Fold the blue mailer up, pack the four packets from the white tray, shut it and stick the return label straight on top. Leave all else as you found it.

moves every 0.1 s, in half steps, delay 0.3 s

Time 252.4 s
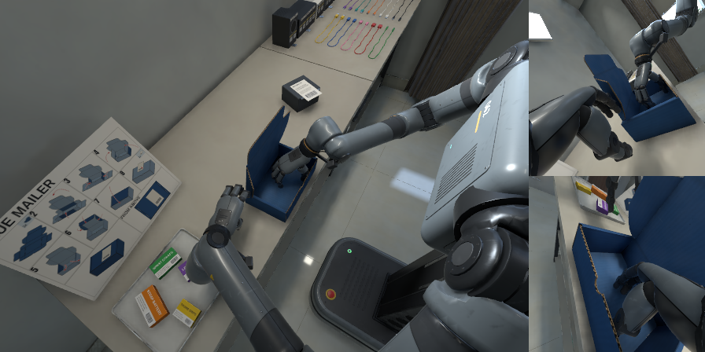C557 R514688367506600501402506482061t517507624i527585625m506584624r484586621e620646399 L476666331509586551485551416061t516493624i527416625m506414625r484414621e524628226

L561496535494488500500
L547500541494490500500i500499500
Rm500512502 L519506555i500502500
Rm500512502 L491512560m500497500
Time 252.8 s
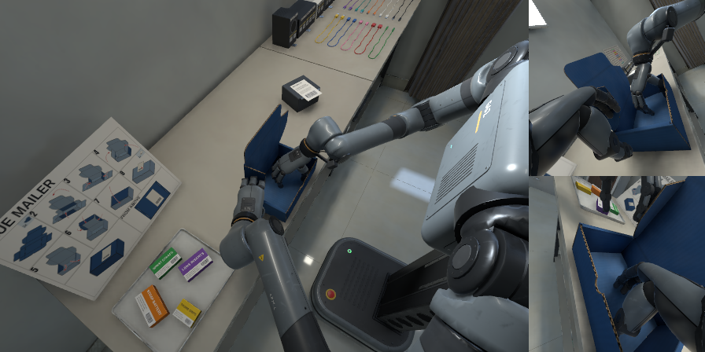C557 R515688367506600501402506482062t517507624i527586625m506585624r484586621e620646398 L489664336501590544497544410062t516493624i527413625m506416624r484414621e527621217

Rm500512502 L470518550500510500500m500499500
L464516534500516500500
L475510516
Rm500513502 Lr500498499
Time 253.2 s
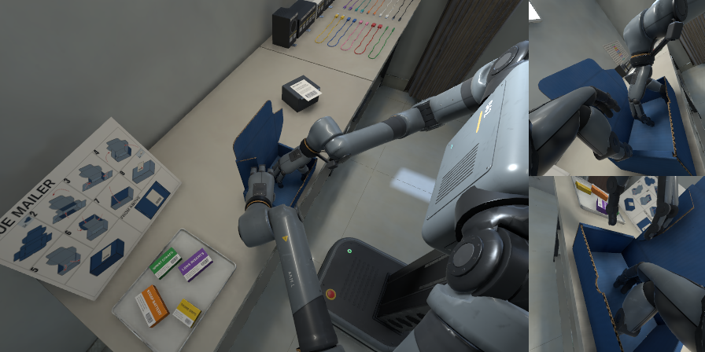C557 R515688367506600501402506482062t517507624i527587625m506586624r484586621e620646398 L493665347500591542499542409063t516493624i527414625m506413624r484415621e526626222

Ri500501500
Ri500498500m500508503 L504498493498498499500
Ri500497500m500507503 L524492473494490498500r500498500
Ri500495500m500506503 L540488457488482499500
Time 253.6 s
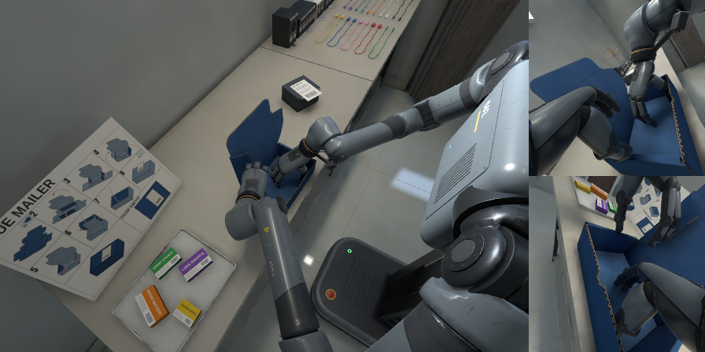C557 R514688368506600502402506482067t517507624i528592624m506590624r484586621e620646398 L489666350502591542494542410063t516493624i527414625m506413624r484414621e520626227

Ri500496500m500506503 L545486454484478500500
Ri500496501m500506503 L541488463480478499500
R508530502m500505503 L534492472474478497500
Ri500499500m500504503 L522494481476480498500r500501500
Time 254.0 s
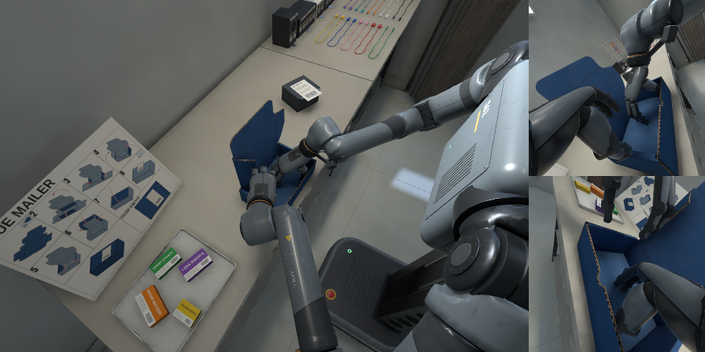C557 R514688368505600502402505482065t517507623i527589624m506589624r484586621e620646398 L496664343499593537502537407063t516493624i527414625m506413624r484413621e525624221

Ri500499500m500503503 L508498492
Ri500499500m500503503 L501502498496498499500
Rm500502503
Rm500502503
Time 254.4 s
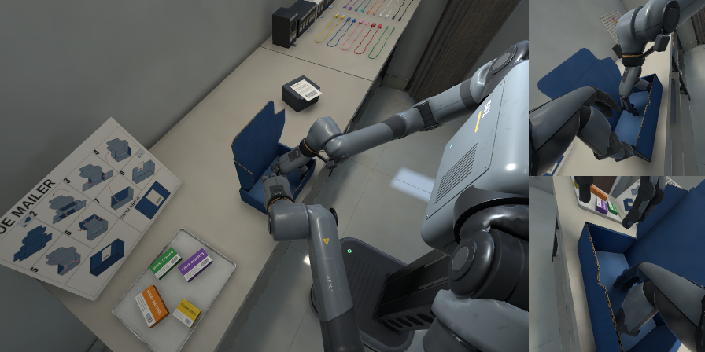C557 R514688368505600502402505482064t517507623i527587625m506589625r484586621e620646398 L503662336496598521517522404063t516493624i527414625m506413624r484413621e533627217

Rm500501503
R508522502
R508504502
R510478503498498491500m500500502
R507442506498494499500m500497501 L498500501
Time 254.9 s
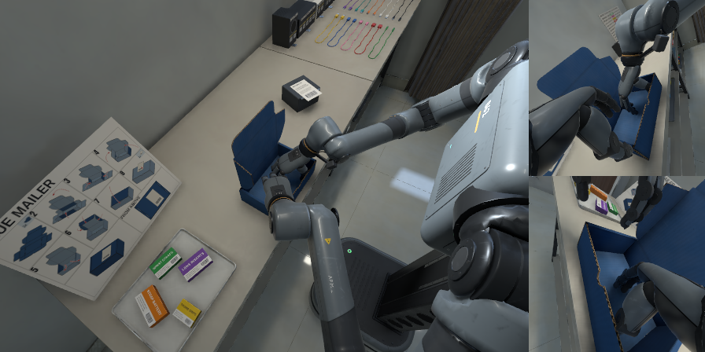C557 R514688368505600502402505482064t517507624i527586625m506589625r484586621e620646398 L503662336496598520517521404063t516493624i527414625m506413624r484413621e533627217

R506408510497488510500t500508500i500497500m500504498
R511400515496484515500t501520498i499490499m500500497
R517418529494482517500t500499500i500501500m500498498 L501502513494498498500
R526452552491476518500m500496499 L502508542481494495500
